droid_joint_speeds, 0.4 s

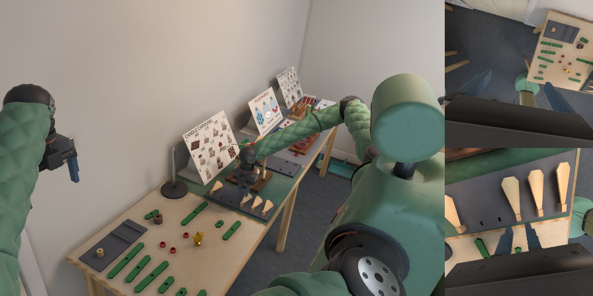R joints 85 73 -114 115 -103 63 -47, 608 -444 99, 0 5 -100, -100 -3 0, 26. L joints 110 59 -92 103 104 -103 46, 741 363 575, 0 0 -100, 0 -100 0, 110. Torso joints 771. Base. Camera 129 680 1051, 41 -76 -50, -86 -51 6

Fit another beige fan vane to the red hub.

[0.00, -0.05, -0.10, -0.05, -0.03, -0.10, 0.02, 0.76, 0.00, 0.00, 0.00, 0.00, 0.00, 0.00, 0.00, 0.00, -0.001, 0.000, 0.000, 0.000]
